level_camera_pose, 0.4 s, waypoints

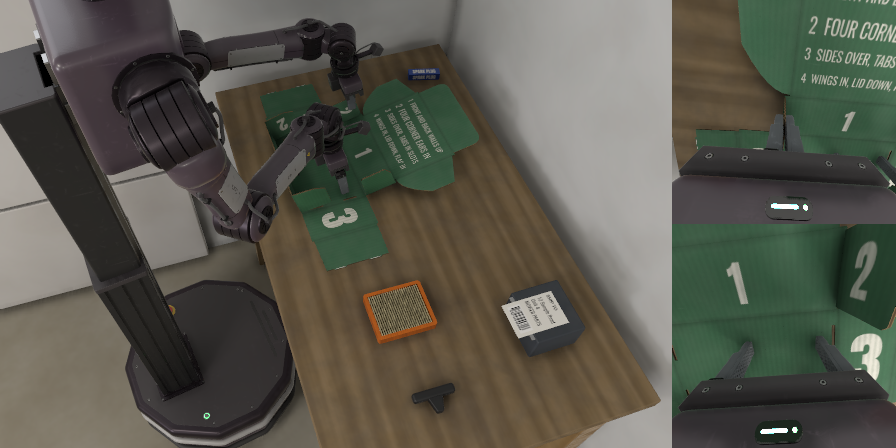R 6 1219 988, 16 99 5, 32 0 -95, 89. L 39 1163 1179, 12 99 5, 32 0 -95, 3. Base. Camera 1235, 0 82 57, 100 0 0
R501805497516599505532500405089 L510791545512599505532500405003 B500500500

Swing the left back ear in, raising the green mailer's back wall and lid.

R502808496516599505531500405090 L499788541521598507532500405000
